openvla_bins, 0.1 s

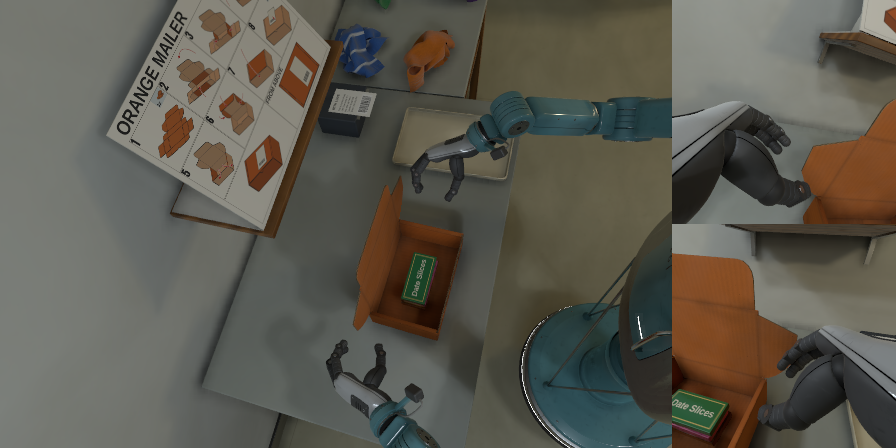R 212 -71 1068, -13 84 52, -91 -31 27, 50, tips 15 15 124, 21 79 125, 4 80 125. L 47 237 938, 15 -56 82, 98 1 -18, 50, tips 15 -14 125, 21 -79 125, 4 -79 125. Base. Camera 1906, -18 -41 -89

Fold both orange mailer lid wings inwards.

120 113 127 113 126 139 133 128 128 128 128 128 128 128 128 128 128 126 131 129 128 128 133 128 128 128 128 128 128 128 128 128 128 128 128
